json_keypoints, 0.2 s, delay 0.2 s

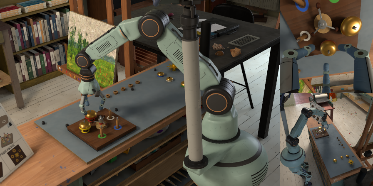R 490 266 997, 1 0 -100, 67 75 1, 71, tips 0 -43 147, 38 22 146, -37 21 147. Base. Camera -737 1057 1877, 65 -58 -49, -68 -73 -3
{"arm": {"points": [488.2, 266.8, 1117.0, 459.7, 232.7, 996.6, 520.1, 300.2, 997.3], "thumb": [0.0, -43.0, 146.5], "index": [37.8, 22.1, 146.4], "middle": [-37.4, 21.4, 146.9]}, "base": [0.0, 0.0, 0.000]}

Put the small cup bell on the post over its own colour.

{"arm": {"points": [504.4, 186.6, 1135.7, 475.3, 152.2, 1015.5, 536.3, 220.1, 1016.0], "thumb": [0.0, -43.2, 146.5], "index": [38.1, 22.1, 146.4], "middle": [-37.5, 21.2, 146.9]}}
